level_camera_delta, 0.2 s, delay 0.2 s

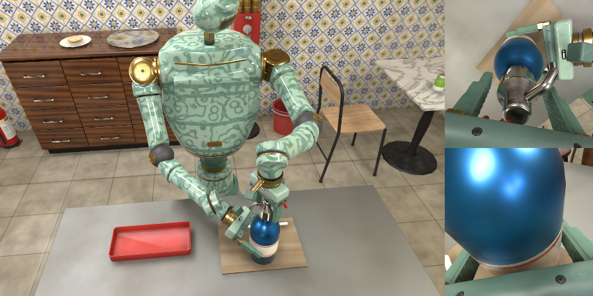R 125 915 629, 81 39 -45, -49 0 -87, 91. L 121 760 632, 2 100 0, -57 1 82, 68. Base. Camera 991, -1 64 77, 100 1 0

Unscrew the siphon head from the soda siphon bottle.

R500500500500500500490 L500500500500500500460 B500500500
